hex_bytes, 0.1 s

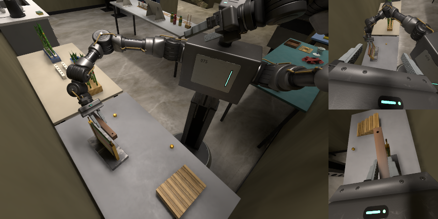R -291 668 492, 55 67 -51, -68 -1 -74, 26. L 119 194 489, -70 57 44, 68 33 65, 110. Base. Camera 944, 4 74 67, 100 -6 0

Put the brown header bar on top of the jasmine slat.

7FA8347FA800800800FF4800800800800800800000800800800
